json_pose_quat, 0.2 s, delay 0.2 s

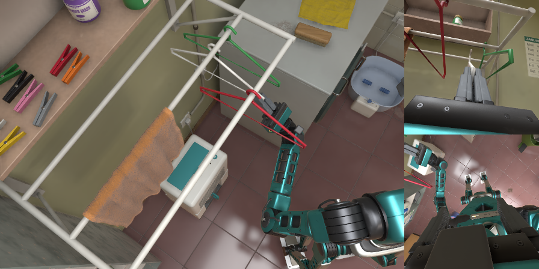R 281 39 1434, 0 0 -100, 0 -100 0, 94. L 470 321 1123, 50 50 70, 71 -71 0, 7. Camera 24 530 2088, 35 -1 -94, -19 -98 -7
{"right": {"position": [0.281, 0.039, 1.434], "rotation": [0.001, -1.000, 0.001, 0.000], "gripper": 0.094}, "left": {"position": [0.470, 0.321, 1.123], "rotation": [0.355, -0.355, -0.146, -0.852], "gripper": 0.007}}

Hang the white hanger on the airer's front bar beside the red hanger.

{"left": {"position": [0.416, 0.272, 1.139], "rotation": [0.356, -0.354, -0.146, -0.853], "gripper": 0.000}}
